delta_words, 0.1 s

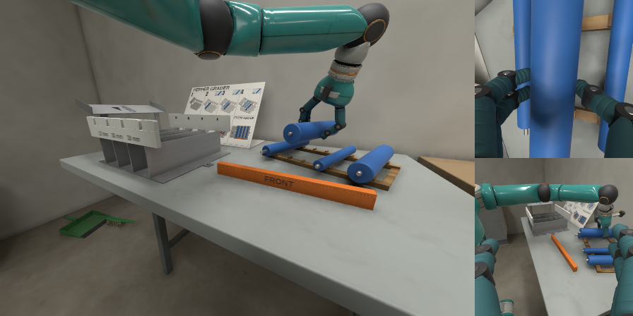R 305 -146 -13, -65 7 76, 76 -4 65, 126, tips 0 -75 146, 12 74 147, -12 74 147. L 234 60 477, -4 88 47, 57 41 -71, 44, tips 0 31 145, 12 -31 147, -12 -31 146. Base. Head 34 17. Camera 917, 0 30 95, 100 0 0

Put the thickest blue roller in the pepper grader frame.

R left 1 L left 31 up 34 near 12 tipnear 4 cw 9 close 15t500462483i500533488m500532488 B500500500
